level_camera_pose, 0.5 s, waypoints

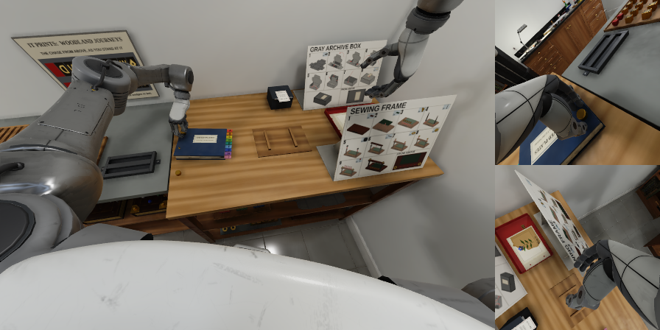R 369 276 487, -27 76 59, 46 64 -62, 60, tips 12 13 134, 25 88 135, 7 89 136, -11 89 131. L -307 574 559, 0 100 0, 26 0 97, 33, tips 15 -26 134, 25 -75 135, 7 -75 135, -11 -43 71. Base. Head 9 57. Camera 1511, 0 84 54, 100 0 0
R592569372473576559546564438060t500500500i500500500m500500500r500500500 L423643390500600500526500597033t500500500i500500500m500500500r500500500 B500500500 E500500

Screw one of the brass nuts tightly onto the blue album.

R592569372473576559546564438059 L423644390500600500497500600033t500499500
